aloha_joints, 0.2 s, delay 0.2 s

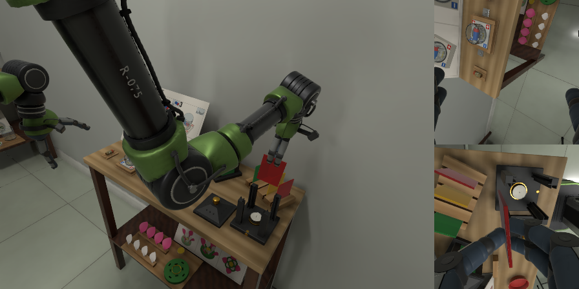R joints 21 13 96 18 -80 159, 550 -357 1047, -12 10 -99, -99 -6 11, 0, tips 0 -8 145, 12 8 146, -12 8 146. L joints 3 -35 136 0 -111 0, 291 233 1028, 50 3 -86, -86 -6 -50, 126, tips 0 75 145, 12 -74 147, -12 -74 147. Torso joints 816. Camera -63 -474 1457, 76 39 -52, 48 -87 6
[0.060, -0.612, 2.373, 0.002, -1.931, 0.008, 1.00, 0.000, 0.075, 0.145, 0.012, -0.074, 0.147, -0.012, -0.074, 0.147, 0.367, 0.221, 1.683, 0.319, -1.398, 2.782, 0.00, 0.000, -0.008, 0.145, 0.012, 0.008, 0.146, -0.012, 0.008, 0.146, 0.816]

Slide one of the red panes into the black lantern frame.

[0.060, -0.611, 2.372, 0.002, -1.932, 0.008, 1.00, 0.000, 0.075, 0.145, 0.012, -0.074, 0.147, -0.012, -0.074, 0.147, 0.382, 0.170, 1.732, 0.260, -1.364, 2.908, 0.00, 0.000, 0.006, 0.138, 0.012, -0.002, 0.141, -0.012, -0.003, 0.141, 0.816]
